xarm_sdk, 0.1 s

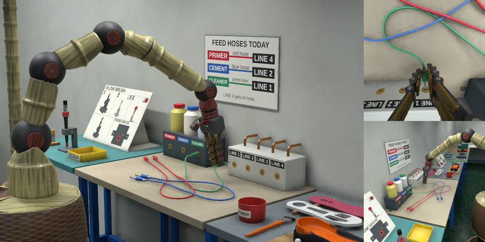R 705 178 79, 20 10 -97, -45 90 0, 14. Base. Camera 127 -1887 617, 20 96 -18, 98 -21 -1
arm.set_servo_cartesian([705.4, 178.4, 79.0, -179.7, 12.9, -153.5])
arm.set_gripper_position(88)
base.move(0.0, 0.0, 0.0)

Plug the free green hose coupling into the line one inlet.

arm.set_servo_cartesian([713.8, 183.1, 66.7, -179.8, 13.1, -153.7])
arm.set_gripper_position(0)
base.move(-0.1, 0.0, 0.0)
